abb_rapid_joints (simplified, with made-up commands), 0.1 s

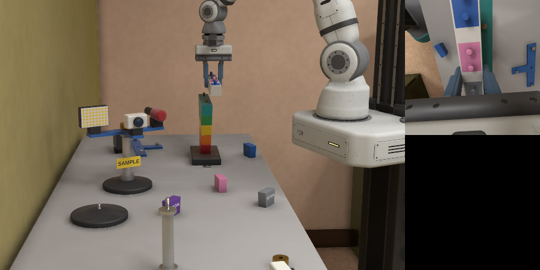R joints 55 15 123 0 42 -123, 298 -344 241, 0 0 -100, 92 -38 0, 31. Torso joints 548. Base. Camera 1187 1431 533, -42 -88 -22, -90 43 0
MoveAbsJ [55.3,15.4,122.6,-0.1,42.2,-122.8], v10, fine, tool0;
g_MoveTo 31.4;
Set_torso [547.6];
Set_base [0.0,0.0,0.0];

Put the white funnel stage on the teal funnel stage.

MoveAbsJ [53.8,17.2,120.6,0.0,42.3,-121.3], v150, fine, tool0;
g_MoveTo 0.0;
Set_base [-0.2,0.0,0.0];
